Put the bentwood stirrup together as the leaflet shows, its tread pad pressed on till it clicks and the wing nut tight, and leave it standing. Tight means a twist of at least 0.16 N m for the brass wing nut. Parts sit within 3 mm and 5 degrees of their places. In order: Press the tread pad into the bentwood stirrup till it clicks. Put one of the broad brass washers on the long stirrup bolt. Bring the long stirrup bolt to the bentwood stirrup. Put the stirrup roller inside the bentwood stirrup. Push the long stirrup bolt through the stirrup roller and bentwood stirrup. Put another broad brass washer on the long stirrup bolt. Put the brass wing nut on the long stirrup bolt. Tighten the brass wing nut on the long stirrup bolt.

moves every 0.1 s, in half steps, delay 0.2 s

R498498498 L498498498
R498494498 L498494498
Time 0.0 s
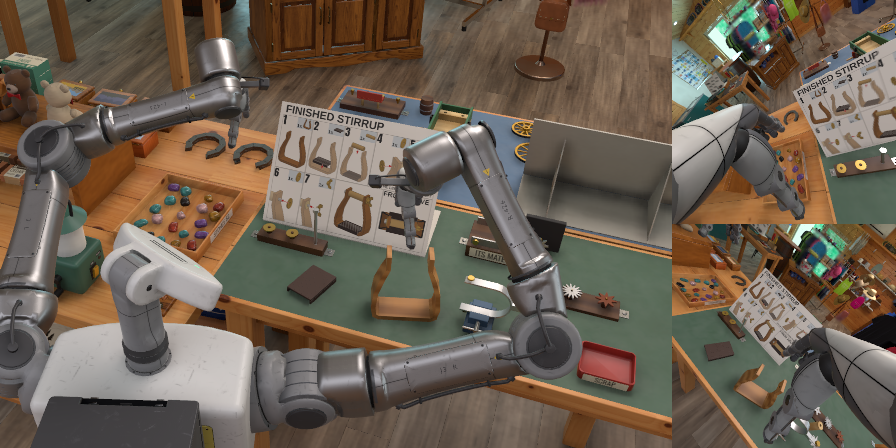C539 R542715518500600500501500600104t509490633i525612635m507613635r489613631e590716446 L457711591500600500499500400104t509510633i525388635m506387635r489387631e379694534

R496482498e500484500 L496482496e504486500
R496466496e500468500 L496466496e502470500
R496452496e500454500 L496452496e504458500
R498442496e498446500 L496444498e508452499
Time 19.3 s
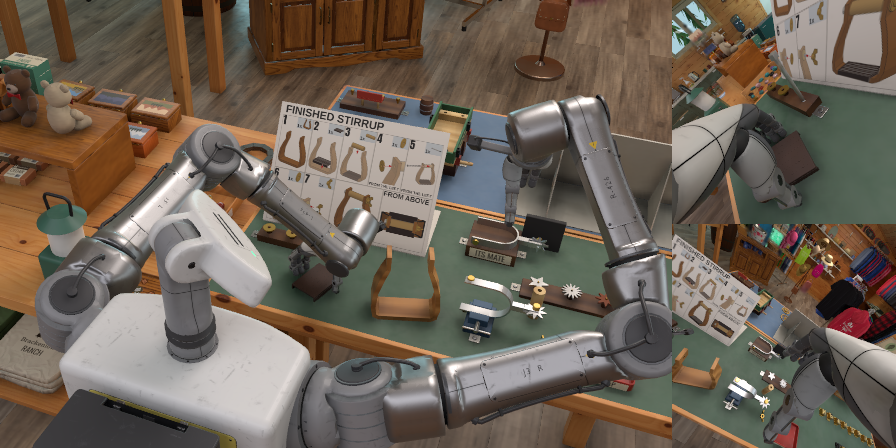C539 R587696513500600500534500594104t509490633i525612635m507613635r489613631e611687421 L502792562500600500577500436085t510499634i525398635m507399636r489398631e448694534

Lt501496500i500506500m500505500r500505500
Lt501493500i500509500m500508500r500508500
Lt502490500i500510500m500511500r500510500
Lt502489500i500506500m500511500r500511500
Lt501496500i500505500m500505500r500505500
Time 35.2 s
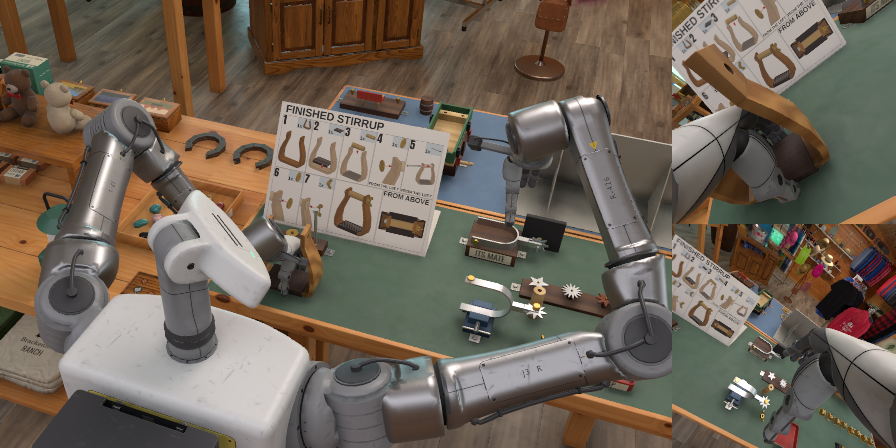C539 R587696513500600500534500594104t509490633i525612635m507613635r489613631e611687421 L487792559502600501468501405067t512491633i525408635m507407635r488406632e408686542

Lt499507500i500493500m500493500r500493500
L498498498500500498500t499507500i500492500m500492500r500493500
Lt499505500i500496500m500495500
Lm500499500r500499500
Lm500501500r500501500
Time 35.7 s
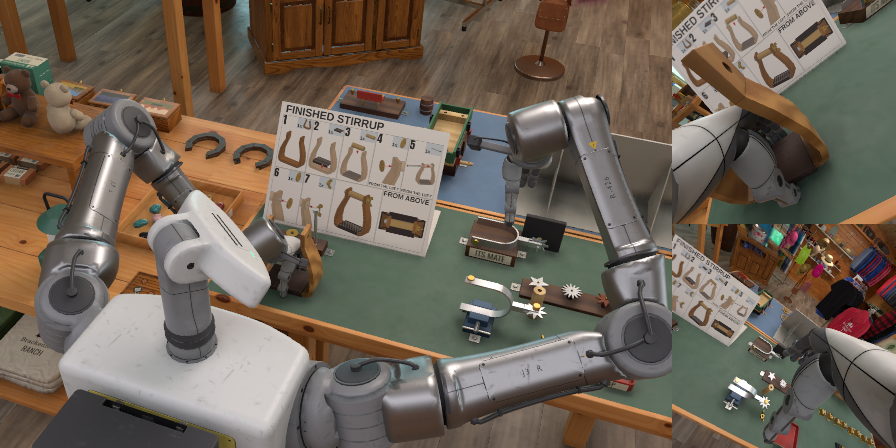C539 R587696513500600500534500594104t509490633i525612635m507613635r489613631e611687421 L487792559503600501468502405082t511497634i525400635m507399635r488399632e408686542

Lt500499500
Lm500501500
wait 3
Ri498500500m499491500r500498500
Ri496500500m499468493r499474500
Ri493500500m499444471r499442481
Ri494500500m501449453r500437454
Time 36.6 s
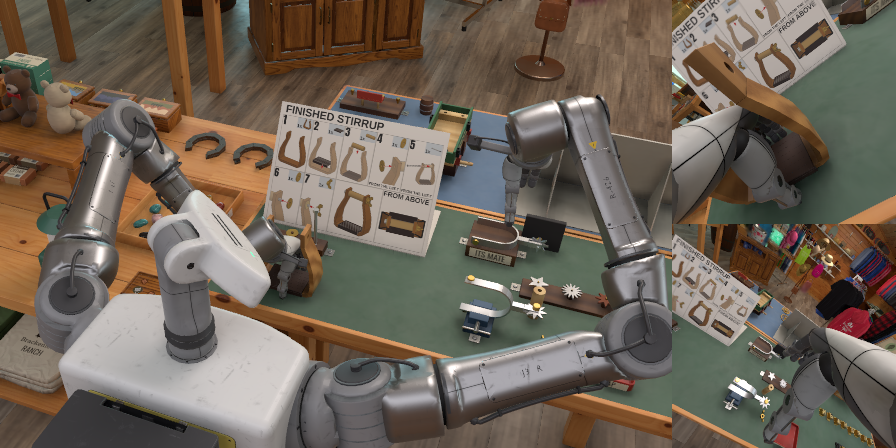C539 R587696513500600500534500594103t509490633i524612635m506607635r489611631e611687421 L487792559503600501468502405081t511498634i525400635m507400635r488399632e408686542

Rm502470455r501462446
Ri498501500r502487464
Rm500497490
Rm500499497r501499493
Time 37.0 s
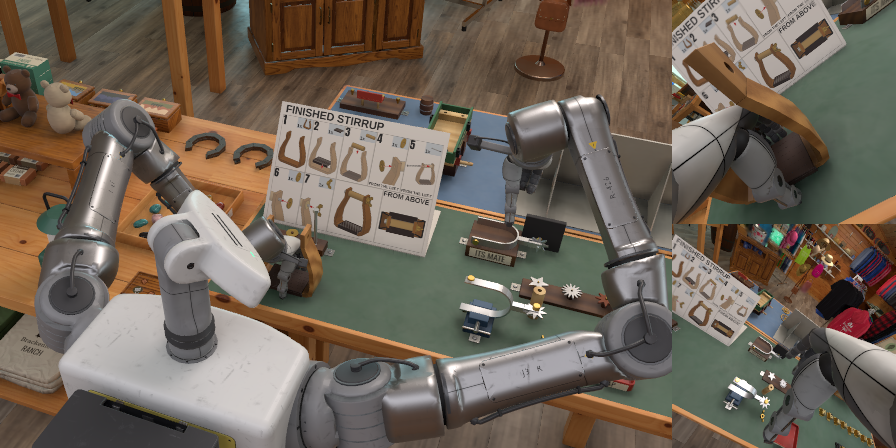C539 R587696513500600500534500594074t509490633i517612634m507548586r488544582e611687421 L487792559503600501468502405081t511498634i525400635m507400635r488399632e408686542

Rr500501495 L498496500
L498482498
L495470492
L486470471
